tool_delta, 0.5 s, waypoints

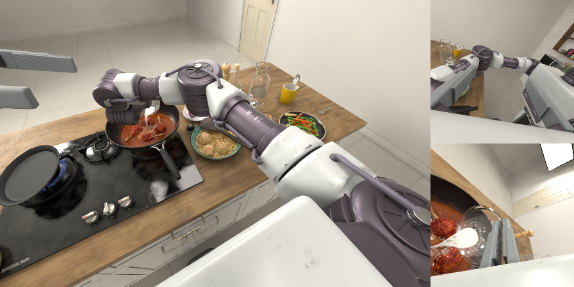R -278 376 581, -7 30 95, 29 -90 31, 5. L -223 112 202, 96 18 20, 22 -14 -96, 104. Camera 1492, 0 77 63, 100 0 0

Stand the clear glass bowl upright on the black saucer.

R515496480477507482495 L500500500500500500500
